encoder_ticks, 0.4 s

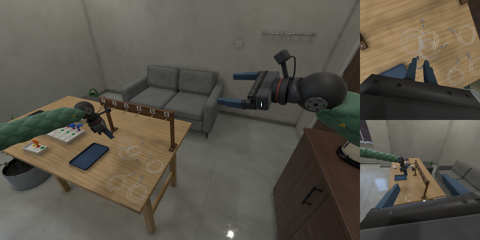R joints 63 46 -47 134 -111 44 -1, 629 6 542, 40 89 -21, 88 -31 35, 110. L joints 38 78 -46 98 -89 64 -31, 725 609 145, 27 -27 -92, -69 -72 1, 18. Torso joints 731. Camera 147 28 730, 80 23 -55, 27 -96 0
2770,2566,1510,3570,787,2543,2041,110,2478,2936,1522,3159,1039,2774,1699,18,731

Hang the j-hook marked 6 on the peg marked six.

2770,2567,1510,3570,788,2543,2040,110,2428,2950,1523,3105,1123,2724,1525,0,731
